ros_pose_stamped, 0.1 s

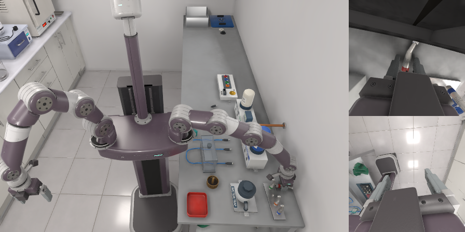R 318 -436 282, 0 0 -100, 0 -100 0, 94. L 210 737 16, 1 17 -99, 100 -8 -1, 38. Base. Camera 794 108 1197, -70 5 -71, 7 100 -1
right_pose: {position: {x: 0.3183, y: -0.4357, z: 0.2823}, orientation: {x: 1.000, y: 0.000, z: -0.001, w: 0.000}}
right_gripper: {position: 0.0940}
left_pose: {position: {x: 0.2099, y: 0.7365, z: 0.0161}, orientation: {x: -0.733, y: -0.675, z: -0.059, w: 0.059}}
left_gripper: {position: 0.0380}
base: {forward: 0.0000, left: 0.0000, turn_left: 0.000}

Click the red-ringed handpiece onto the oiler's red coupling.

left_pose: {position: {x: 0.2108, y: 0.7364, z: 0.0167}, orientation: {x: -0.733, y: -0.675, z: -0.059, w: 0.059}}
left_gripper: {position: 0.0000}
base: {forward: 0.0001, left: 0.0000, turn_left: 0.000}
